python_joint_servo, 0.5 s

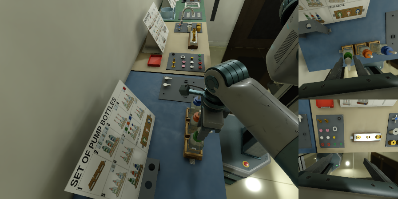R joints -16 128 20 124 -59 70 -139, 440 -380 277, 0 0 -100, 0 -100 0, 128. L joints 90 88 -80 131 -83 98 -128, 382 461 180, 0 0 -100, 15 -99 0, 42. Torso joints 695. Base. Camera 441 742 662, 28 -58 -77, -93 -36 -7
right.servo_j([-0.286, 2.227, 0.345, 2.173, -1.038, 1.225, -2.425])
right.gripper.move(0.128)
left.servo_j([1.576, 1.538, -1.394, 2.293, -1.449, 1.707, -2.227])
left.gripper.move(0.042)
torso.move(0.695)
base.move(0.000, 0.000, 0.000)

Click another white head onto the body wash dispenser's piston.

right.servo_j([-0.286, 2.226, 0.344, 2.173, -1.039, 1.225, -2.425])
left.servo_j([1.614, 1.508, -1.347, 2.278, -1.392, 1.771, -2.202])
